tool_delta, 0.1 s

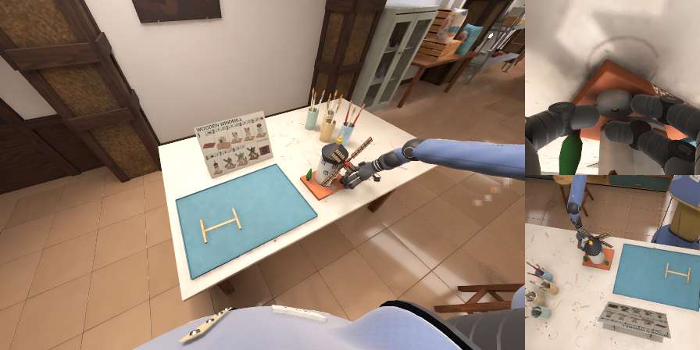R 454 746 651, -50 83 26, -52 -5 -85, 17, tips 0 -24 159, 15 28 160, -15 3 157. Base. Head -3 47. Camera 782, 0 73 68, 100 1 0

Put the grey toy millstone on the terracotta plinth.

R500500501500500500496t500501500i500499500m500500500 B500500500 E501500
